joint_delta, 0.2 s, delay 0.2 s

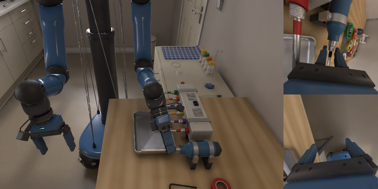R joints 3 34 87 9 -108 -166, 653 -212 955, 21 13 -97, -21 -96 -18, 94. L joints -7 23 88 -14 -63 -86, 729 178 934, 75 11 -65, 66 -13 74, 27. Torso joints 660. Camera 1108 -27 1520, -76 19 -62, 23 97 1

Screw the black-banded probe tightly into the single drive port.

R500500499500500500500 L502500500505500493473
